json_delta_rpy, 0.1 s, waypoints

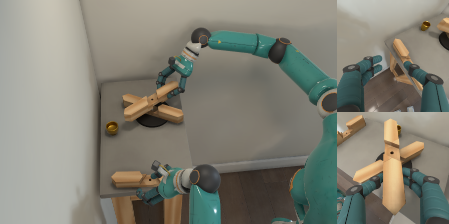R 645 -309 81, 41 55 -72, 81 -59 0, 32, tips 0 -24 144, 12 25 146, -12 25 146. L 588 108 134, 66 -17 -73, -25 -97 1, 47, tips 0 33 146, 12 -31 147, -12 -31 147. Base. Camera 417 574 1047, 15 -62 -77, -97 -24 0

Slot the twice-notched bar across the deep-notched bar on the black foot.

{"right": {"position": {"x": 0.6, "y": 0.1, "z": -6.6}, "rotation": {"roll": -0.1, "pitch": 0.4, "yaw": 0.0}, "grip": 0.13, "thumb": {"thumb_x": 0.0, "thumb_y": 27.6, "thumb_z": -11.9}, "index": {"index_x": 0.0, "index_y": -22.1, "index_z": -8.0}, "middle": {"middle_x": 0.0, "middle_y": -22.0, "middle_z": -7.1}}, "left": {"position": {"x": -0.7, "y": 0.8, "z": 0.1}, "rotation": {"roll": -0.5, "pitch": -0.1, "yaw": -0.7}, "thumb": {"thumb_x": 0.0, "thumb_y": -0.4, "thumb_z": 0.3}, "index": {"index_x": 0.0, "index_y": -0.6, "index_z": 0.2}, "middle": {"middle_x": 0.0, "middle_y": -0.6, "middle_z": 0.2}}, "base": {"forward": -0.2, "left": 0.4, "turn_left": 0.0}}
